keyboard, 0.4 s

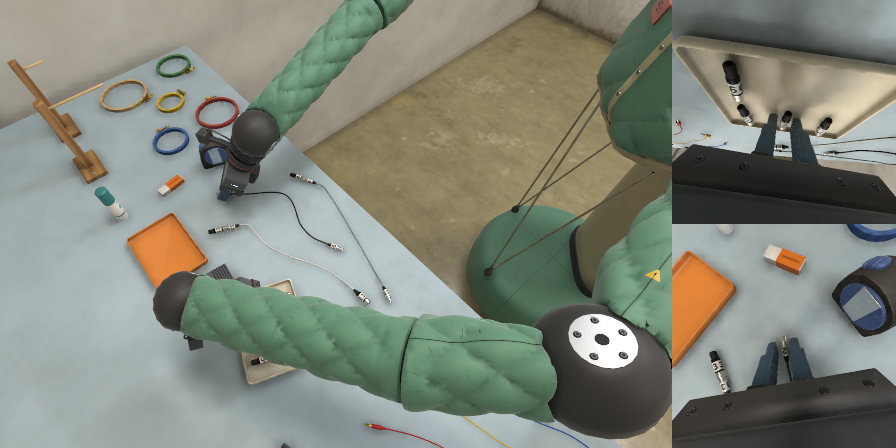R -281 712 554, -53 85 0, 1 0 100, 18. L -121 707 244, 56 82 13, -22 0 98, 20. Camera 1527, -3 84 54, 100 3 0

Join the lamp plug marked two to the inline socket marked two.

R> x18 L> x20
